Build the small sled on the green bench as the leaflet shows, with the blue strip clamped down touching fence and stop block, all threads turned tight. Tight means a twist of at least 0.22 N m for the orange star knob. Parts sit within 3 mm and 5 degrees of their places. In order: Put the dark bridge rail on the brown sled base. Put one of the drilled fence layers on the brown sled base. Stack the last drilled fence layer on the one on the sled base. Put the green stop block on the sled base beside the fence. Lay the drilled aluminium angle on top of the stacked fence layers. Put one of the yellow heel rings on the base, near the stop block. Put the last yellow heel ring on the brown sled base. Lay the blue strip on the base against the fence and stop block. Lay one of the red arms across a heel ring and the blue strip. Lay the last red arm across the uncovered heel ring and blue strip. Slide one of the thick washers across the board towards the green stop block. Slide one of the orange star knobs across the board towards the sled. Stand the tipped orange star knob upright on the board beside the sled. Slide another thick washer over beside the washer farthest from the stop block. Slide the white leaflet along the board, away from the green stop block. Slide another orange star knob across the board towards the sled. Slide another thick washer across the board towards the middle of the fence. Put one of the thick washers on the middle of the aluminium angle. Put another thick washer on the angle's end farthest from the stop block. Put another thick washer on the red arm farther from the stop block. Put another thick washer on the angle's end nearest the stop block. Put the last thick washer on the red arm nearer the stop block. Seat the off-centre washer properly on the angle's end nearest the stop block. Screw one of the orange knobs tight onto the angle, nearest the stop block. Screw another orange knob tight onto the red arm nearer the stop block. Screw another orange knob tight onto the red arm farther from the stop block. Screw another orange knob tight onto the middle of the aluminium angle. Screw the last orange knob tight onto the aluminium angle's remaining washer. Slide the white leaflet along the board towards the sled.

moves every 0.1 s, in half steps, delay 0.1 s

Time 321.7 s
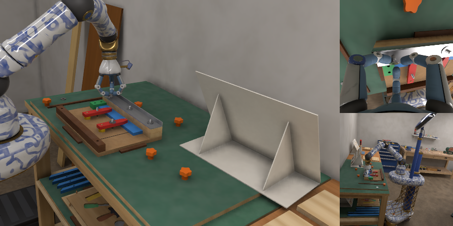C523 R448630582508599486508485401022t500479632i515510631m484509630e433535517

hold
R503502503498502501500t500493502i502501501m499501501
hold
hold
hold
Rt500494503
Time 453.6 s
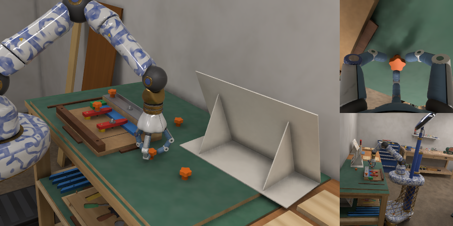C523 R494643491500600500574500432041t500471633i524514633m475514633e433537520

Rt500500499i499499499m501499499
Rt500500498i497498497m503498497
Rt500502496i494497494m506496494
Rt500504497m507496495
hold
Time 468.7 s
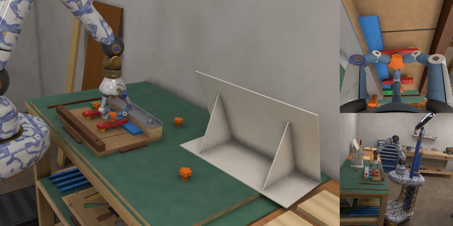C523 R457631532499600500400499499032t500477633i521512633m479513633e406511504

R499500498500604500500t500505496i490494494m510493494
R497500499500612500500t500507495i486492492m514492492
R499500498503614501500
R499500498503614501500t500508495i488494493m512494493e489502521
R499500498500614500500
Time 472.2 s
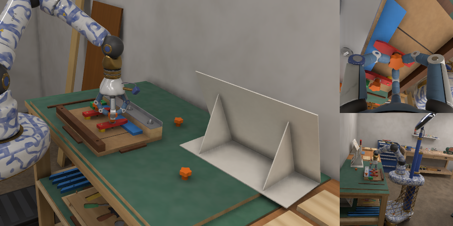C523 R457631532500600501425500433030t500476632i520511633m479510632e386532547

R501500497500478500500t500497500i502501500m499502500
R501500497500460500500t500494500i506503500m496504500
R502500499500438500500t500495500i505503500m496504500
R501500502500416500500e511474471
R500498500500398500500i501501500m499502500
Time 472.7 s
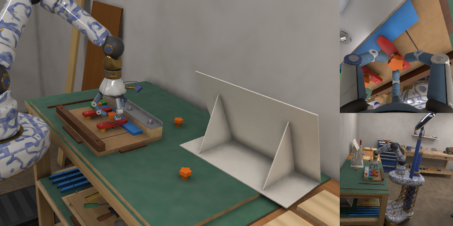C523 R458631532500600500456500410042t500471632i525514633m475514633e388529544

R499498498500388500500
R500500500500386500500e517470460
R500500500500388500500
R500498500500386500500
R500498500500386500500
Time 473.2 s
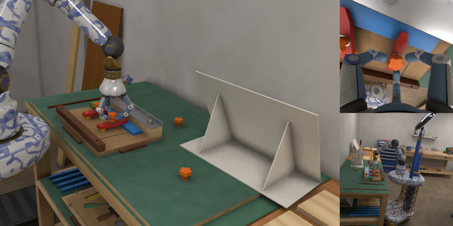C523 R457631532500600500555500416044t500470632i526514633m474515633e392521533

R500500500500388500500e517482466
R500500500500388500500
R500500500500388500500
R502498499500388500500
R501498502500388500500
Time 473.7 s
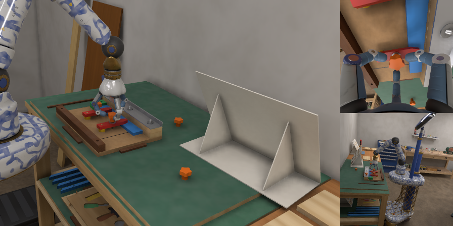C523 R457631532500600501600500506044t500470632i526514633m474515633e397515523

R500498500500386500500
R500500500500386500500e511494477
R500500500500388500500
R500500500498388501500
R500498500499388498500
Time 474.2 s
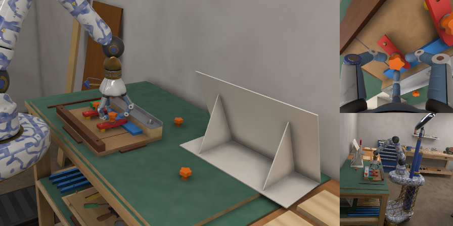C523 R457631532499600501544500590044t500470632i526514633m474515633e400513515

R500500500500386500500
R500500500500388500500
R500500500500388500500
R500498500499388498500e506498487
R500498500499388498500
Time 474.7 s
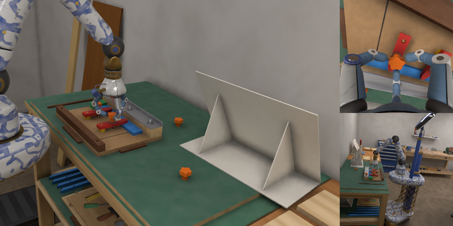C523 R457631532499600501444499583044t500470632i526514633m474515633e404512509

R500500500500386500500
R500500500500386500500
R500500500500388500500
R500500500499396498500
R500500500499434498500
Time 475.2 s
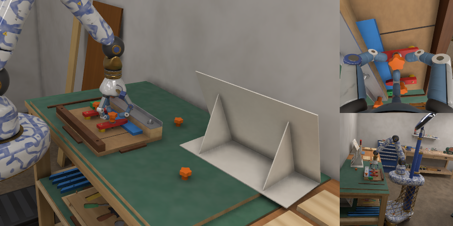C523 R457631532499600500400499493044t500470632i526514633m474515633e406511504

R500498500500476500500
hold
hold
R499500498500504500500i497499500m502498500
R499500498500508500500t500506500i493496500m507495500
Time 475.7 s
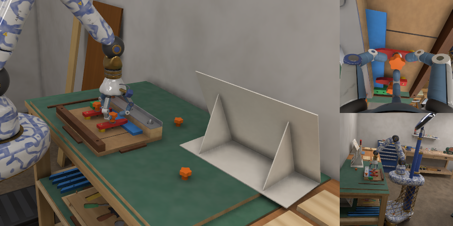C523 R457631532500600500404500473044t500470632i526514633m474515633e407511503

R500500500500510500500t500510500i491495500m509494500
R500500500500510500500t500511500i496498500m504498500
R500500500500512500500t500503500i499500500m505498500
R500500500500516500500t500498499i496498498m504498498
R500500500500536500500t500502497i490495494m509494494
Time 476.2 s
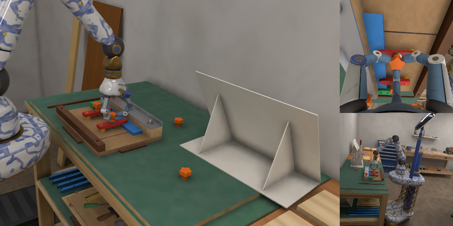C523 R458631532500600500401500483030t500477633i521512633m481512634e406511503

R500500500500560500500t500506495i486493491m512492491
R500500500500586500500i488494493m510493493e490502519
R501500502500604500500i487494493m511493493
R501498502500612500500t500506497i487494492m512493492
R502498499502614499500
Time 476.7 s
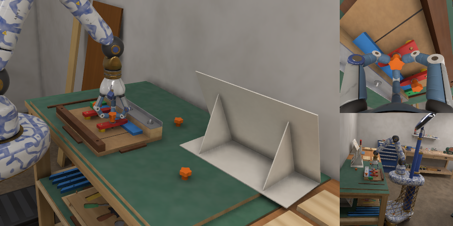C523 R457631532500600500414500552028t500477631i520510632m482510632e405511507

R502498499502614499500
R502498499501614502500
R502500499501614502500e488504526
R502500499500614500500
R502498499500614500500
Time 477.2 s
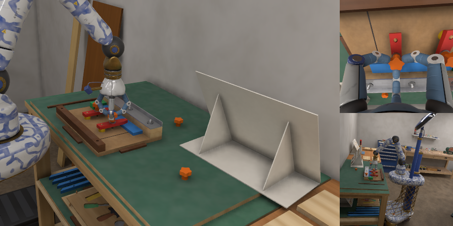C523 R457631532499600500503500600028t500477631i520510632m482510632e402512512

R502500499500614500500
R502500499500614500500
R502500499500614500500e485508529
R502500499500614500500
R501500497500614500500
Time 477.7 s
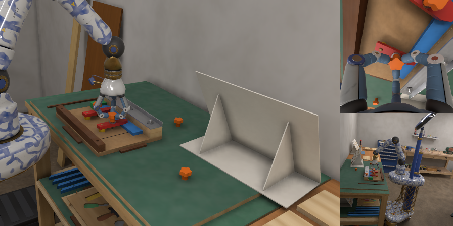C523 R457631532499600500589501546028t500477631i520510632m482510632e399514518

R501500497500614500500
R499500498500614500500i486496492e481514537
R499500498500614500500
R499500498500614500500
R499500498499614498500
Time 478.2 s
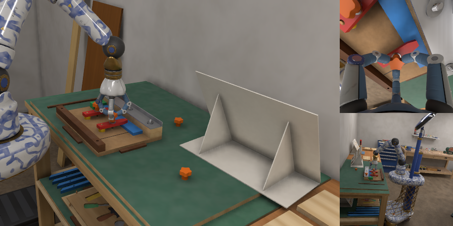C523 R457631532499600501583501445028t500477631i520510632m482510632e395517527

R499500498500614500500e480526544
R499500498500614500500
R499500498498614501500
R499500498498612501500
R499500498500612500500
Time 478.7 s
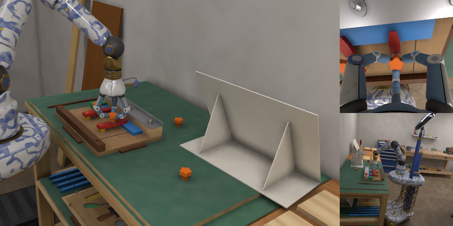C523 R457631532499600500492500400028t500477631i519510632m482510632e390524538

R499500498500614500500
R499498498500606500500e485540542
R500498500500568500500
hold
Rt500505497i488497493m510495494
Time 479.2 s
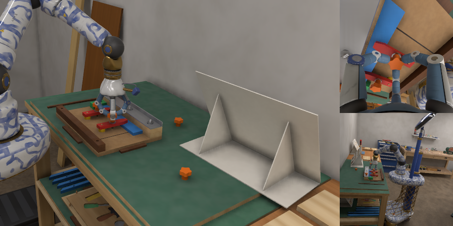C523 R457631532500600501422500438028t500477632i519510632m481510632e387533548

Rt500504498i490498495m508496495
Rt500503498i492498496m506497496
R499498498500496500500t500501500i497499499m503499499
R499498498500492500500t500499500i501500500m501500500
R500500500498488501500t500499500m500501500
R500500500498486501500t500498500i502501500m499501500
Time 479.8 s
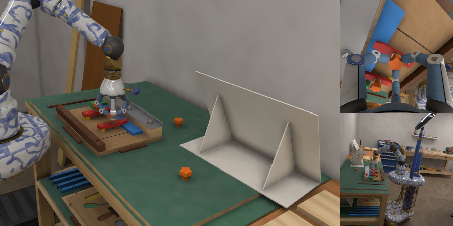C523 R457631532500600501424500435030t500475632i520511633m480510633e387533547

R500500500500486500500t500498500i502501500m498501500
R500500500500480500500t500494501i506503500m495504500
R500500500500460500500t500495500m495504499
R500500500500440500500t500497501i504503500
R499500498500416500500
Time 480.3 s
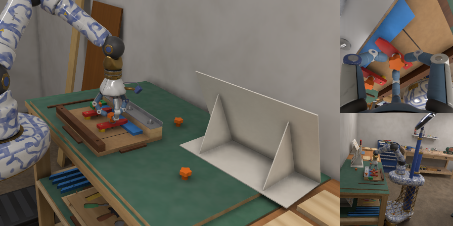C523 R457631532499600500444500417042t500470632i525513633m475513632e387531546

R500498500500396500500t500501500i500501500m500501500
R500498500500388500500e513468461
R500498500500388500500
R500500500500388500500
R500500500500386500500
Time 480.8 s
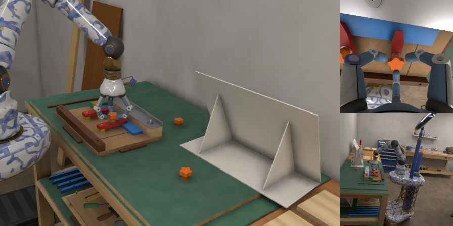C523 R457631532500600500536500407043t500470632i526515633m475515632e391522536

R500498500500386500500e516478462
R500498500500388500500
R500500500500388500500
R502500499500386500500
R500498500500388500500
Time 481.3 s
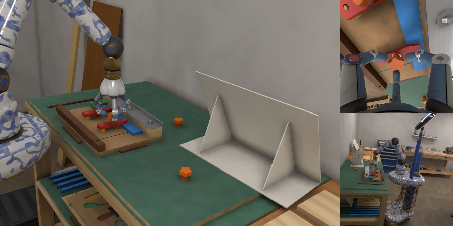C523 R457631532500600500599500486043t500470632i526515633m475515632e396516525

R500498500500388500500
R500500500500388500500e513494476
R500500500498388501500
R501500502498386501500
R500498500500386500500
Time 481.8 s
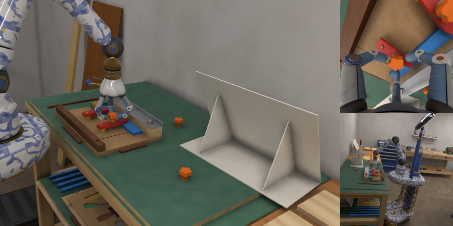C523 R457631532500600500561500579043t500470632i526515633m475515632e399513517

R500498500500388500500
R500500500500388500500
R501500502500388500500
R500500500500388500500e508498486
R500498500500386500500
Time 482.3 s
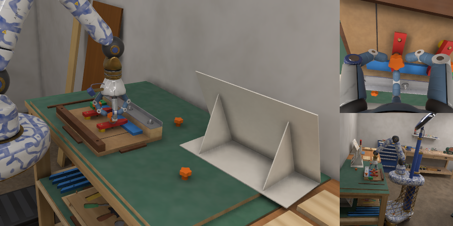C523 R457631532500600500462499593043t500470632i526515633m475515632e403512510

R500500500498386501500
R499500498500388500500
R500500500500388500500
R500498500499388498500
R500498500500396500500
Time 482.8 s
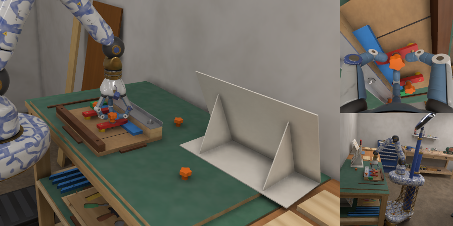C523 R457631532499600500401499513043t500470632i526515633m475515632e406511506

R500500500500434500500
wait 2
R500500500500500500500
hold
Rt500503500i497498499m502499500
R500498500500504500500t500509500i492496499m507496500
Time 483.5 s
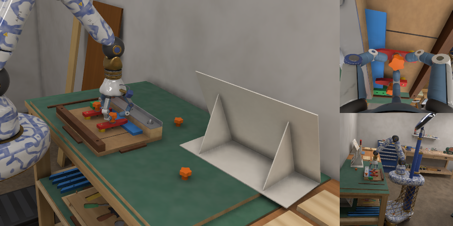C523 R457631532500600500404499473043t500470632i526515633m475515632e407511503

R500498500500508500500t500502500i497499500m502498500
R500500500500510500500t500502499i496498498m503498498
R500500500500510500500t500503498i493496496m506496496
R500500500500512500500t500508495i489493492m511494493
R500498500500518500500t500507496i489494493
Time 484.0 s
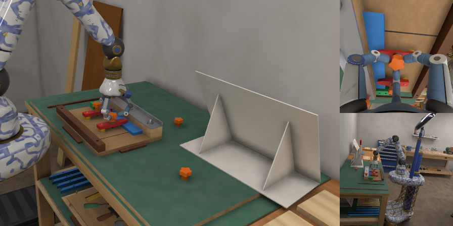C523 R457631532499600500402499479033t500476632i521512632m479512631e407511503

R501498502500536500500t500507497i488494493m511494494
R501498502500560500500t500506498i488495494
R500498500502586499500e489500517
R500498500502604499500m510493494
R500498500501612502500
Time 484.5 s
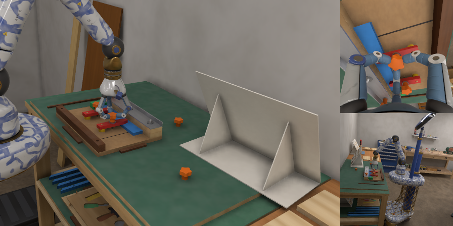C523 R457631532500600500403500524029t500479631i520511631m480512631e406511506

R500498500501612502500
R500500500500614500500
R500500500500614500500
R500500500501614502500e488506526
R502500499501614502500
